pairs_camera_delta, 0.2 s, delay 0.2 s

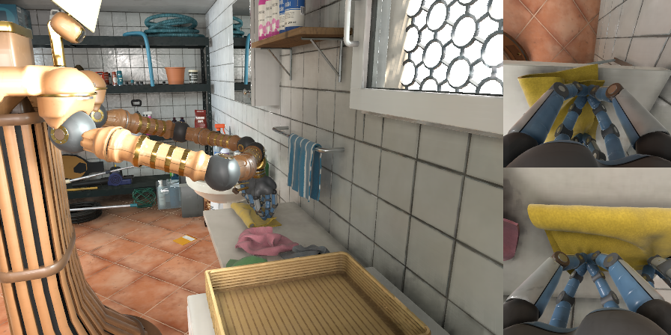R 58 203 1536, 16 94 30, 42 -34 84, 2, tips 0 -10 179, 9 0 178, -1 11 178, -13 3 180. L 21 169 1677, 15 94 30, 42 -34 84, 6, tips 0 12 179, 11 2 176, -1 -14 178, -16 -1 180. Base. Camera 611, -1 -97 -25

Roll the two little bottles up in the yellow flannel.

R: position x=+1 y=+2 z=+0 grip=-2 thumb thumb_x=+0 thumb_y=+15 thumb_z=-9 index index_x=-21 index_y=-1 index_z=-14 middle middle_x=+1 middle_y=-21 middle_z=-13 ring ring_x=+24 ring_y=-3 ring_z=-15 | L: position x=+0 y=+2 z=+1 grip=-6 thumb thumb_x=+0 thumb_y=-15 thumb_z=-10 index index_x=-17 index_y=-2 index_z=-11 middle middle_x=+1 middle_y=+22 middle_z=-14 ring ring_x=+24 ring_y=+1 ring_z=-16
